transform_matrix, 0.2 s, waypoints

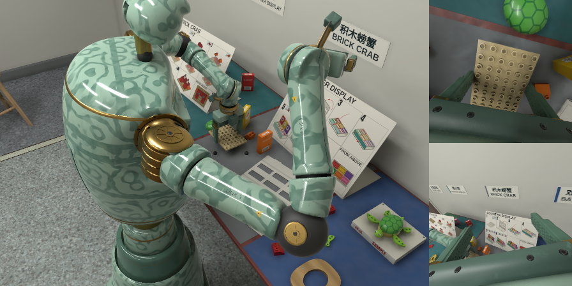R 461 -158 555, 67 67 -32, 72 -70 3, 110. L 358 216 45, -1 1 -100, 96 27 0, 94. Base. Camera 2 -819 956, 21 72 -66, 96 -29 0
right matrix: 0.206 0.717 0.666 0.461 0.247 -0.697 0.673 -0.158 0.947 0.026 -0.320 0.555; gripper: 0.110
left matrix: -0.266 0.964 -0.006 0.358 0.964 0.266 0.008 0.216 0.009 -0.004 -1.000 0.045; gripper: 0.094
base: 0.000 0.000 0.000

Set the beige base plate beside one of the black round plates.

right matrix: 0.205 0.717 0.666 0.461 0.246 -0.697 0.674 -0.158 0.947 0.026 -0.320 0.555
left matrix: -0.266 0.964 -0.003 0.358 0.964 0.266 0.007 0.217 0.008 -0.001 -1.000 0.044; gripper: 0.084
